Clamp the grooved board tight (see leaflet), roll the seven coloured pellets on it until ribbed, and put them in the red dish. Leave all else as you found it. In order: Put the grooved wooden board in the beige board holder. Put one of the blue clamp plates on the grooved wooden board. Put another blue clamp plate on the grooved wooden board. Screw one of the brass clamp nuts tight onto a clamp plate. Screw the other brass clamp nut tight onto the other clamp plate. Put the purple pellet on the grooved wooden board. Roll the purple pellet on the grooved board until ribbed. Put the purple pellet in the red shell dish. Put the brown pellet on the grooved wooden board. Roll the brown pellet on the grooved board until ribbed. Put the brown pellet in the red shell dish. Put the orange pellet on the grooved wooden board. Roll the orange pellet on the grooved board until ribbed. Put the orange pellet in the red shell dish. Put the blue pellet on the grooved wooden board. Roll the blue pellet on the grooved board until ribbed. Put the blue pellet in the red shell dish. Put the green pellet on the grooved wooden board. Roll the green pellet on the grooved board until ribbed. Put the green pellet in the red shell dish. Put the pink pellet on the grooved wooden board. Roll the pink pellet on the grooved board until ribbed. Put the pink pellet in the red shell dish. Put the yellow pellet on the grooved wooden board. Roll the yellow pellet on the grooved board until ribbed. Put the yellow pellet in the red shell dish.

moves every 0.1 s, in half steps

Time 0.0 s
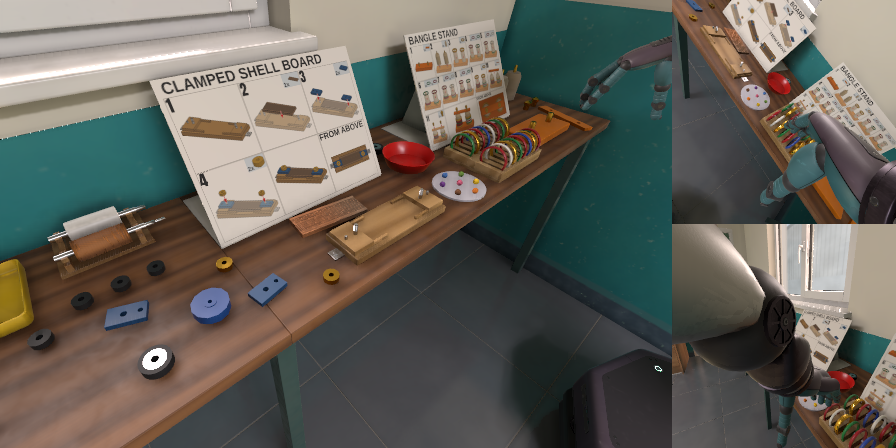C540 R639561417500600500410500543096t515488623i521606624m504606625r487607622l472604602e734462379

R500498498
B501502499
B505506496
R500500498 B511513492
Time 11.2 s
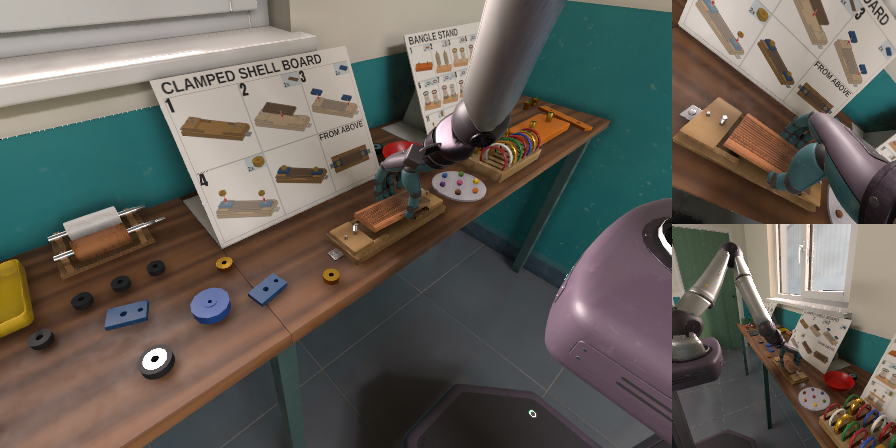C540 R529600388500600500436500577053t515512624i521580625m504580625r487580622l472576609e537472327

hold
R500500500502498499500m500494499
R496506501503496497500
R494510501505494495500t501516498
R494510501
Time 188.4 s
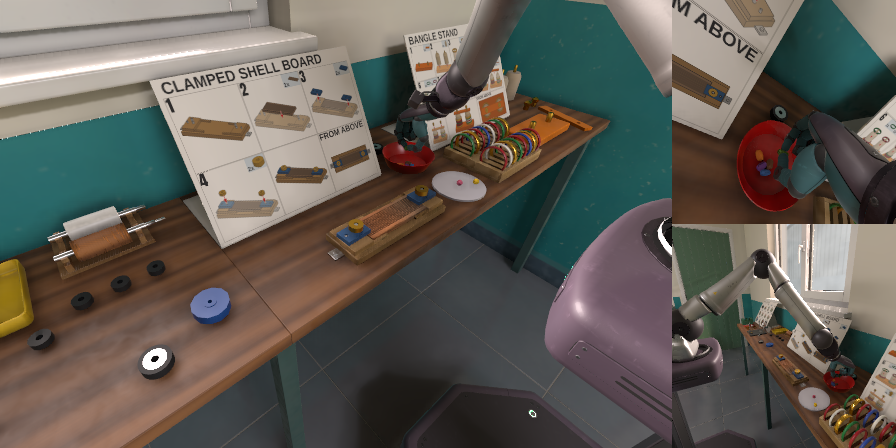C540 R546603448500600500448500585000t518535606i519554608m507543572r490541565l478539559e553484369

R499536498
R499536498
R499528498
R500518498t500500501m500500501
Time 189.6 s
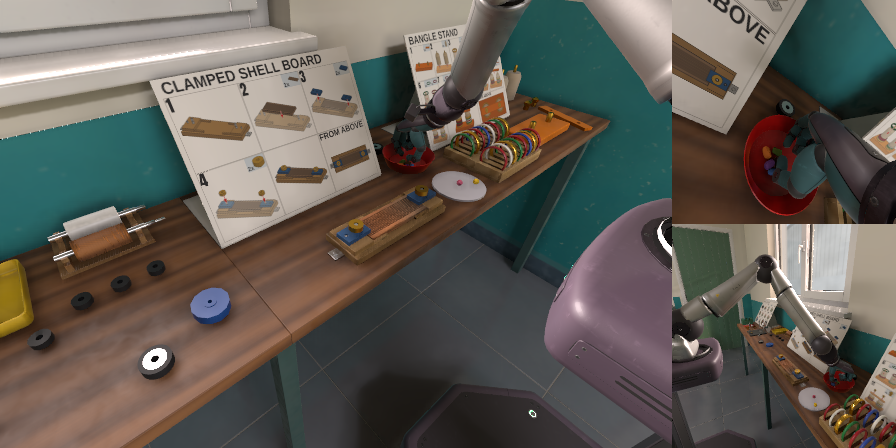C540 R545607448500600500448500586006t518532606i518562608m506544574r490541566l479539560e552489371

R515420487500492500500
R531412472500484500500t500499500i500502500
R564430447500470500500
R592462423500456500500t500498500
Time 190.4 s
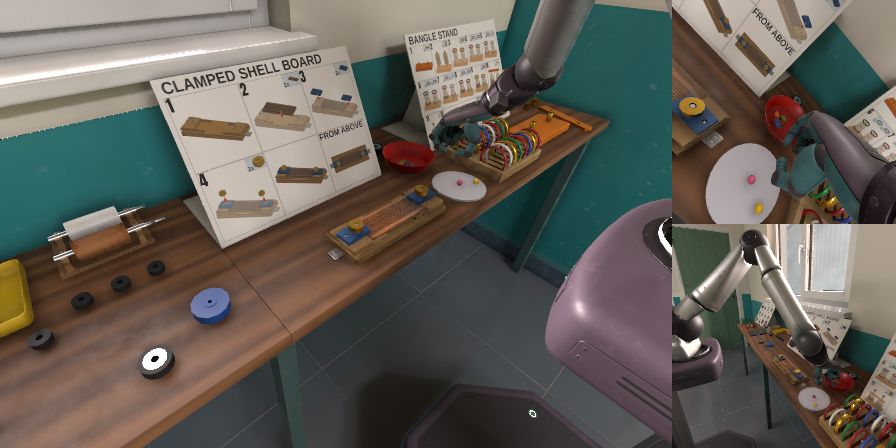C540 R569597429501600500418500558010t518529606i518564608m506544574r490541566l479539560e567474368

R564560445500462500500
R542560463500474500500
R521542480498486500500
hold
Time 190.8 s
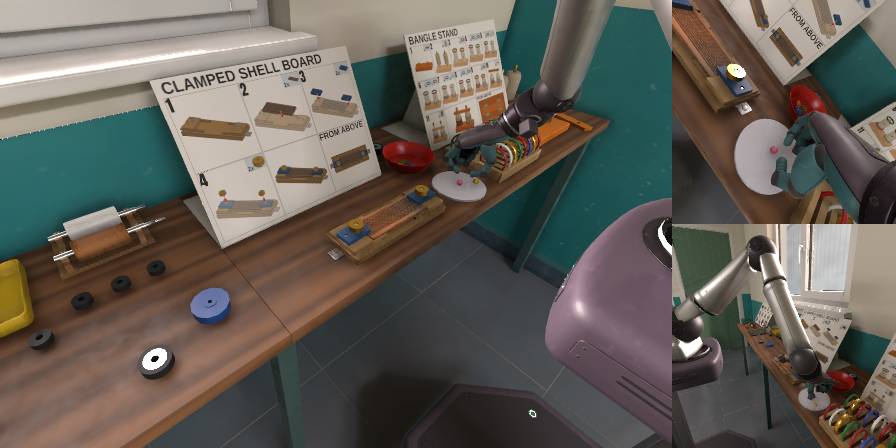C540 R576605423500600500411500545010t518529606i518564608m506544574r490541566l479539560e572480375

hold
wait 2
R493508496
R487518493
R485528492
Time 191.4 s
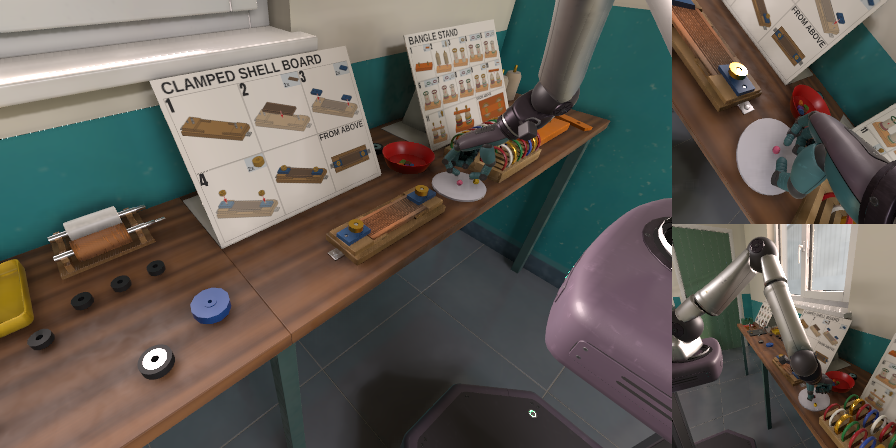C540 R575607423500600500411501545010t518529606i518565608m506544574r490541566l479539560e572481376

R491530494t500505500i500495500
R497522497
Ri500495500
hold
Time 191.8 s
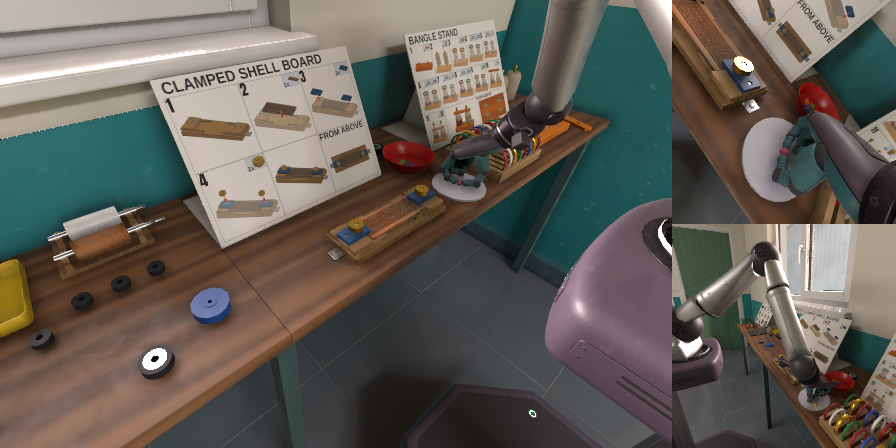C540 R574611422501600500411501545003t518534606i518560608m506544574r490541566l479539560e571484378

Rt500501500
Rt500498500
Rt500499499i501497499m500500499r500500499l500500499
R500498498m500500498r500500498l500500498
R500496498m500500497
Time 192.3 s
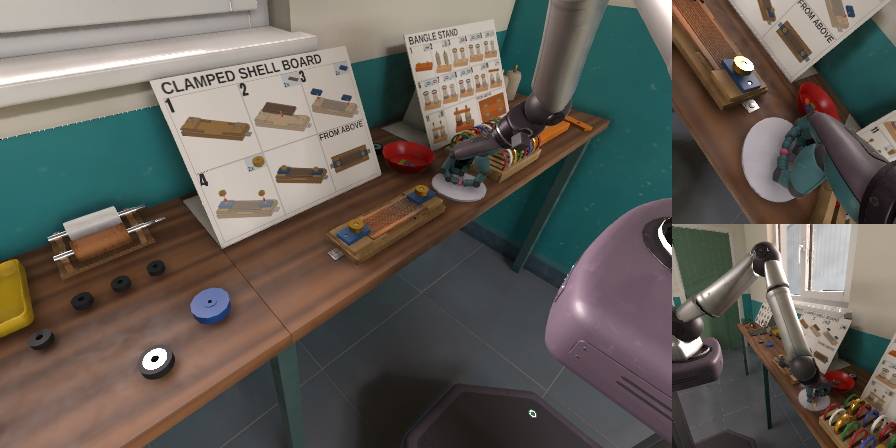C540 R574611422501600500411501545002t518533606i519557608m506544572r490541564l479539558e571484378

R500490498r500500498l500501498
R500482498t500501500i500499500
R500462498
R495444495502496500500
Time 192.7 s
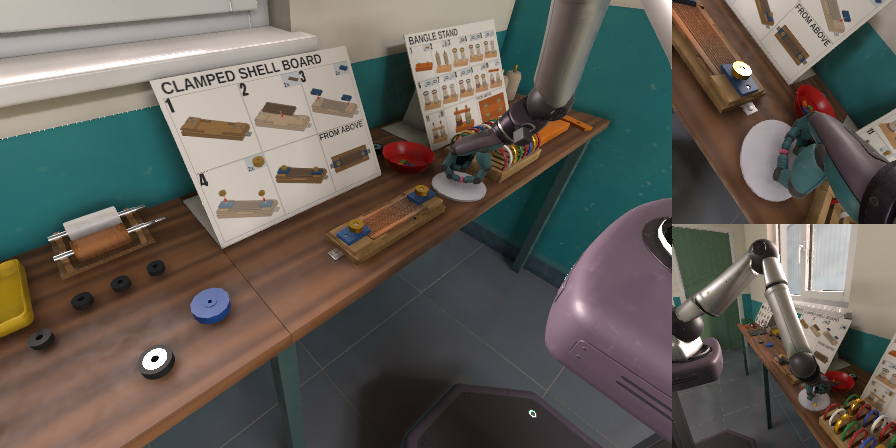C540 R574608422500600500411501545001t518534606i519557608m506544571r490541563l479540557e571482377

R476424480502484500500i500499500
R452420462500468500500
R420438438500448500500
R398466420498434500500
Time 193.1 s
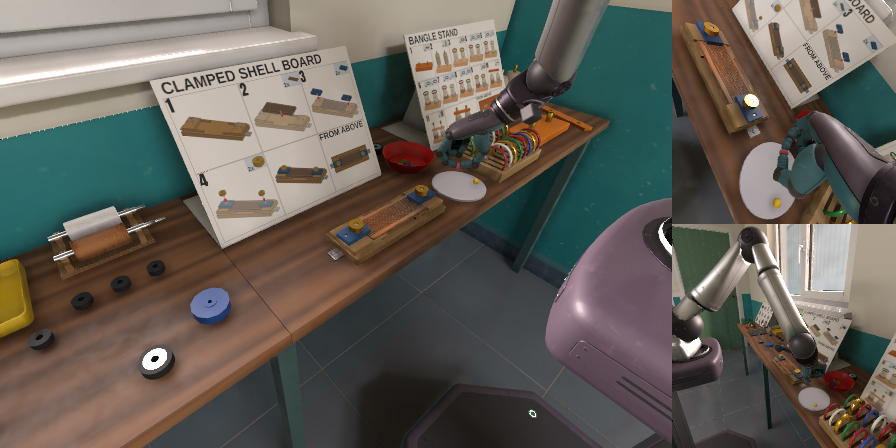C540 R565596416500600501404500527001t518534606i519556608m506544571r490541563l479540557e569473368

R383488411498426500500m500500501r500500501l500499501
R379496405498424501500
R379498405500422502500
R380500406500422502500t500500501m500500501
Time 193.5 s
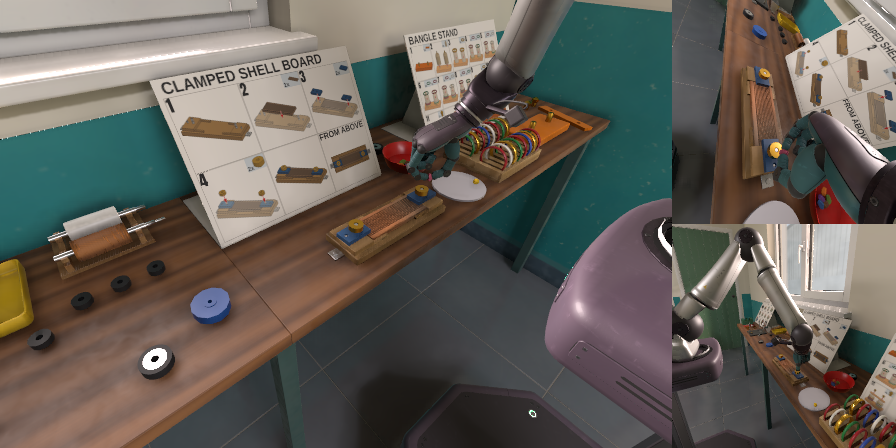C540 R545595400500600500401500484001t518534606i519556608m506544571r490541564l478539558e562471361

R385504411500424500500r500500501
R392512417500430500500m500500501l500500501
R406528426500436500500
R422542438498446500500
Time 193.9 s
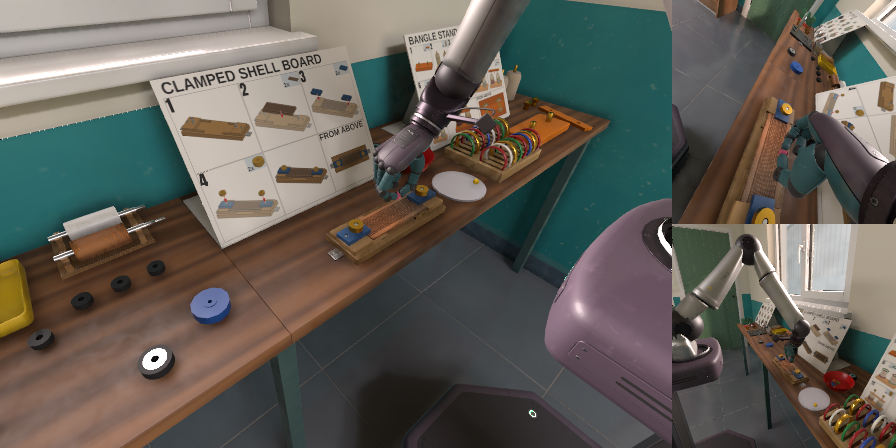C540 R528598387500600501416501446001t518534607i519556608m506544572r490541565l478539559e554472356

R448552459498462500500m500500501
R473552477
R492538490500492502500
hold
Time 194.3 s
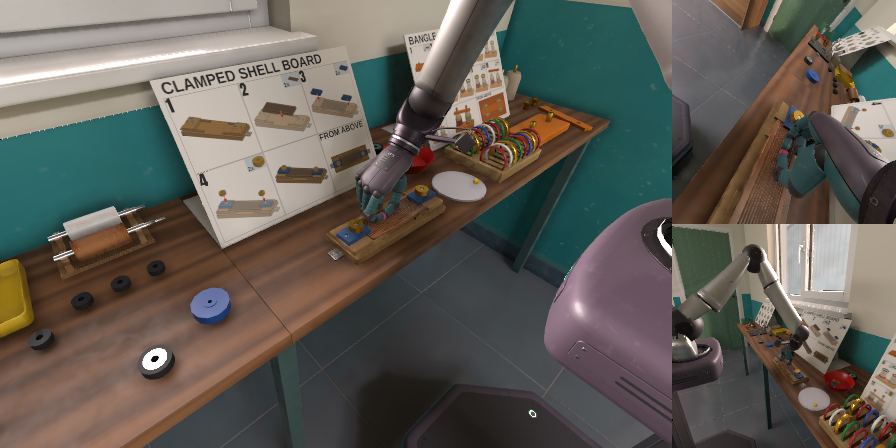C540 R523606383501600500423500436001t518534607i519556608m506543573r490541565l478539559e548479358

hold
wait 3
Rt500499499i499502500r500500501
Rt500498500i499505500m500500501l501500501
Ri499506500
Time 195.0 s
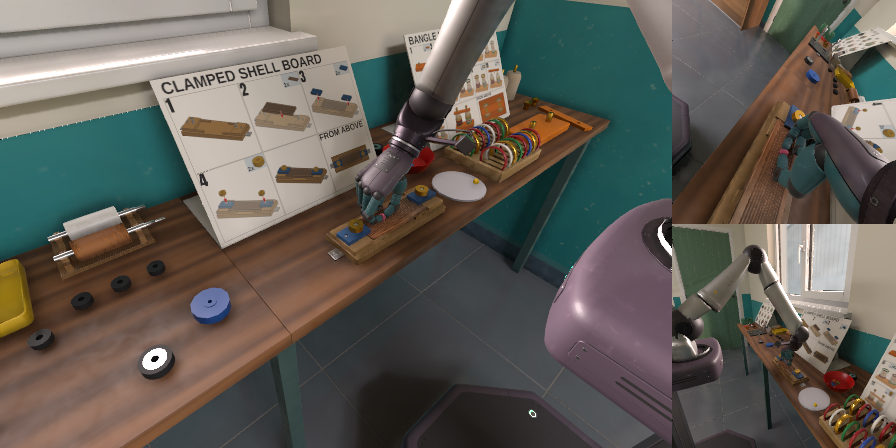C540 R523606382500600500423500436002t518533606i518558608m506543573r490541565l478539559e548479359

hold
hold
R500492500
R500482500
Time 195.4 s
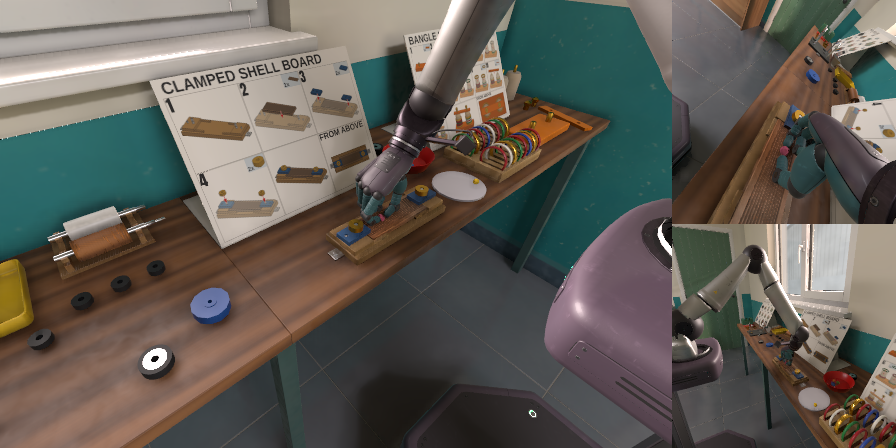C540 R523606382500600500423500436006t518532607i518562608m506543574r490541566l479539559e548479359

R498476500t500502499i500499499
R495478495t501506497i501495498m500500498r500500499l500500499
R494486492t500505500i500495500m500500501r500499500l499500500
R494494492m500500501l500500501
